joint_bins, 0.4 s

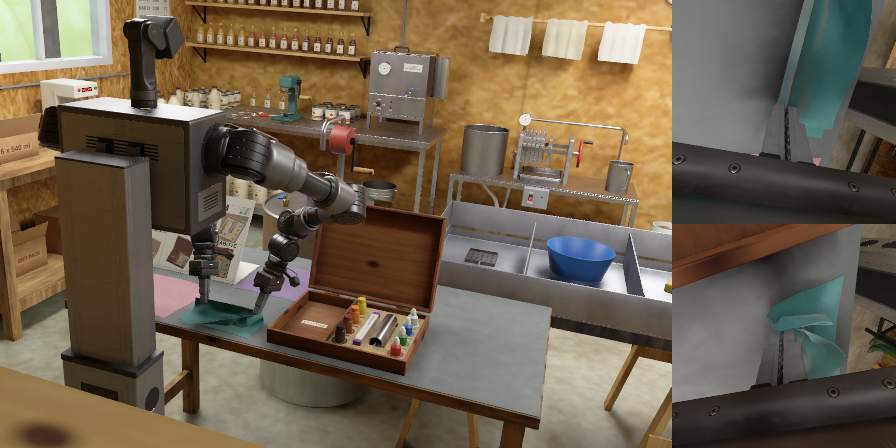R joints 60 31 -105 95 -59 -2 64, 338 -173 39, -35 23 -91, -93 3 37, 2. L joints 64 6 -112 82 -55 2 75, 345 11 38, -36 -21 -91, -93 3 36, 2. Torso joints 904. Base. Camera -1246 -895 924, 90 28 -32, 31 -95 6

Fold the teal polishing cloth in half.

127 120 127 104 126 145 116 0 126 122 126 103 127 147 115 3 128 128 128 128
